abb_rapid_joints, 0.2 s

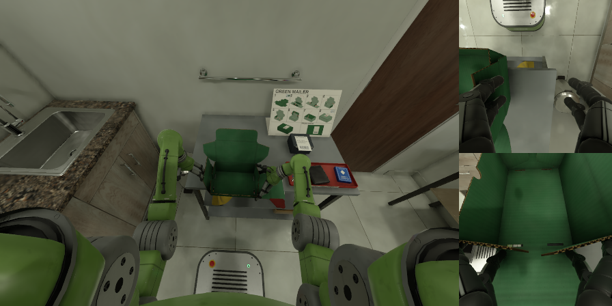R joints 12 -15 75 21 75 -109 21, 488 -119 829, 2 65 -76, 100 -2 0, 126, tips 18 -101 127, 18 99 131, -18 59 148, -18 -59 148. L joints 5 -26 81 55 61 -142 -39, 462 210 921, 0 -9 -100, 2 100 -9, 102, tips 18 60 147, 18 -58 147, -18 -58 147, -18 59 147. Torso joints 733. Base. Camera 104 3 1573, 61 3 -79, 5 -100 0
T_ROB_R: MoveAbsJ [11.8,-15.3,75.0,21.2,75.0,-109.3,21.3], vmax, fine, tool0;
T_ROB_R: g_MoveTo 126.1;
T_ROB_R: Set_thumb [18.4,-100.9,127.0];
T_ROB_R: Set_index [18.4,98.7,130.9];
T_ROB_R: Set_middle [-18.4,59.0,147.7];
T_ROB_R: Set_ring [-18.4,-59.4,147.7];
T_ROB_L: MoveAbsJ [5.2,-26.0,80.8,54.9,60.9,-142.1,-38.9], vmax, fine, tool0;
T_ROB_L: g_MoveTo 102.2;
T_ROB_L: Set_thumb [18.3,59.8,146.6];
T_ROB_L: Set_index [18.4,-58.4,146.8];
T_ROB_L: Set_middle [-18.4,-58.5,146.8];
T_ROB_L: Set_ring [-18.4,58.5,146.6];
Set_torso [733.4];
Set_base [0.0,0.0,0.0];

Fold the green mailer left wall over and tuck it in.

T_ROB_R: MoveAbsJ [11.6,-14.8,73.3,21.1,74.5,-107.9,20.0], vmax, fine, tool0;
T_ROB_R: Set_thumb [18.6,-101.2,127.4];
T_ROB_R: Set_index [18.4,97.2,132.0];
T_ROB_R: Set_middle [-18.4,64.0,147.2];
T_ROB_R: Set_ring [-18.4,-50.5,149.4];
T_ROB_L: MoveAbsJ [3.1,-26.8,81.3,55.4,60.9,-140.8,-37.4], vmax, fine, tool0;
T_ROB_L: g_MoveTo 87.4;
T_ROB_L: Set_thumb [18.3,54.8,146.6];
T_ROB_L: Set_index [18.4,-46.4,146.8];
T_ROB_L: Set_middle [-18.4,-47.5,146.8];
T_ROB_L: Set_ring [-18.4,46.5,146.6];
Set_base [0.1,0.2,0.0];
